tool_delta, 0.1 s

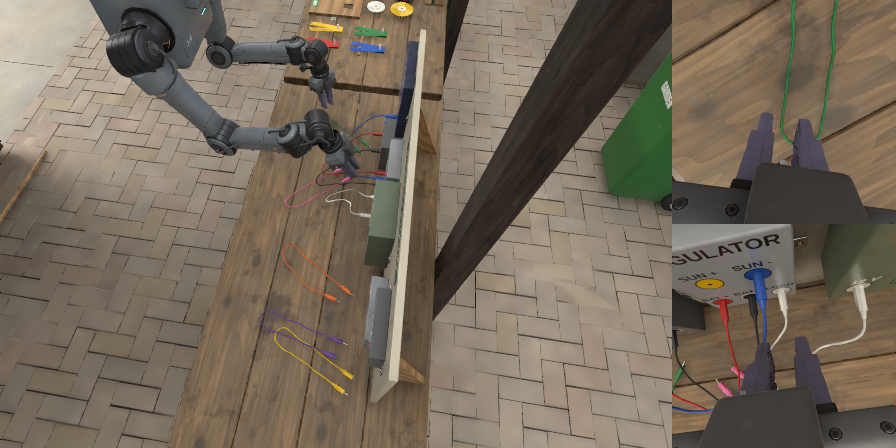R 53 1002 727, 49 87 -8, -16 0 -99, 21. L -35 1167 1173, 17 97 -20, -75 0 -66, 21. Base. Camera 1242, 0 88 48, 100 0 0

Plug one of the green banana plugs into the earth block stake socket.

R500500500500500500500 L498500507500500498500
